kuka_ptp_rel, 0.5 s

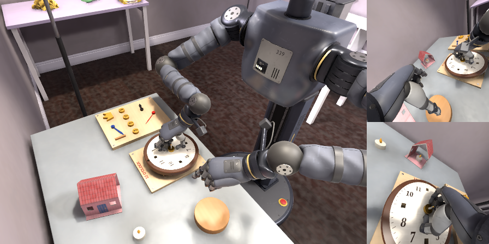R joints 53 27 -79 115 21 -105 98, 473 -83 30, 0 0 -100, 92 -39 0, 21, tips 17 22 106, 17 72 108, 7 44 73, -10 40 65, -22 39 58. L joints 93 67 -104 120 82 -32 22, 487 162 155, -2 -27 -96, -79 59 -16, 64, tips 15 7 124, 15 -99 126, 6 -44 74, -10 -40 66, -22 -39 59. Torso joints 654. Base. Camera 787 428 726, -43 -60 -68, -82 57 1

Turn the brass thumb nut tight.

R: PTP_REL {A1 6.06, A2 13.23, A3 -5.24, A4 4.46, A5 8.04, A6 32.27, A7 -31.09}
R: GRIP(20.4)
R: SET_little({little_x -0.5, little_y 0.0, little_z 1.5})
L: PTP_REL {A1 -0.05, A2 0.03, A3 -0.02, A4 -0.08, A5 0.13, A6 0.07, A7 -0.18}
L: GRIP(64.3)
